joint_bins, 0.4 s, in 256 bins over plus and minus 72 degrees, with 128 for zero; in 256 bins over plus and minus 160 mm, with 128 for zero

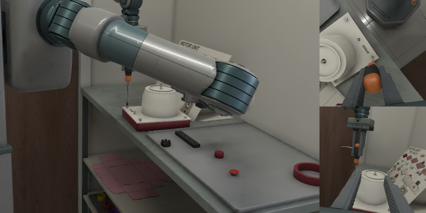R joints 63 67 -90 115 5 30 -122, 519 -138 198, 19 98 -5, 98 -19 0, 50. L joints 115 37 -116 123 102 -71 128, 495 163 200, 0 0 -100, -75 66 0, 29. Torso joints 767. Base. Camera -430 -1273 554, 58 76 -28, 81 -59 5

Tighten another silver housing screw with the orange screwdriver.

128 128 128 128 128 128 128 100 124 129 133 128 127 124 48 37 127 128 128 128
